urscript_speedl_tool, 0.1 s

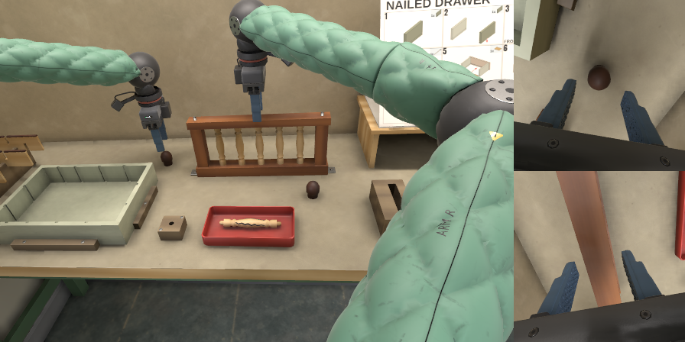R -26 371 760, 0 100 0, -6 0 -100, 52. L -309 480 830, 0 100 0, -9 0 100, 54. Camera 1360, -4 59 81, 100 7 0

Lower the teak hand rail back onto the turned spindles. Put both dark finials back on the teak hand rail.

speedl(in_tool([0.087, 0.080, -0.037, -0.01, 0.01, -0.36]), a=5) # right
rq_move(134) # right
speedl(in_tool([0.001, 0.000, 0.000, 0.00, 0.00, 0.00]), a=5) # left
rq_move(129) # left
